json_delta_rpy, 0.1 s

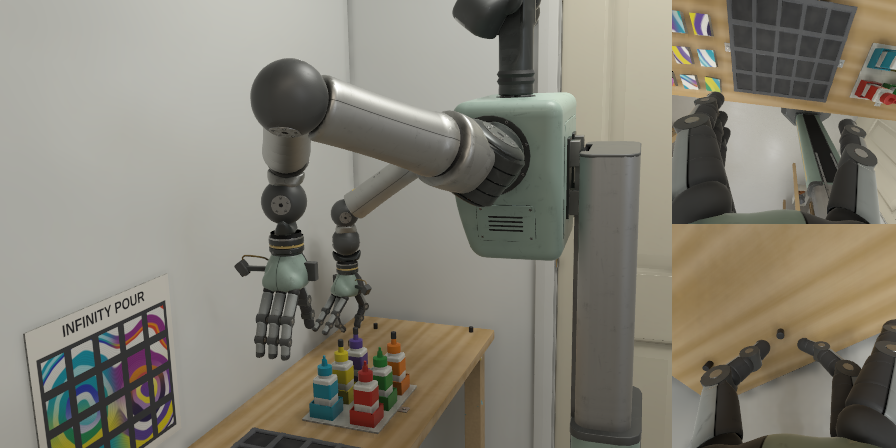R 563 -435 886, -1 1 -100, 49 87 0, 31, tips 0 -26 145, 23 103 129, 0 23 146, -23 101 131. L 393 274 1125, 0 0 -100, 0 -100 0, 126, tips 0 76 145, 23 -74 147, 0 -74 147, -23 -74 147. Base. Camera -159 1394 1575, 37 -91 -20, -93 -37 -4

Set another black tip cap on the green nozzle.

{"right": {"position": {"x": 0.5, "y": -1.5, "z": -1.9}}}
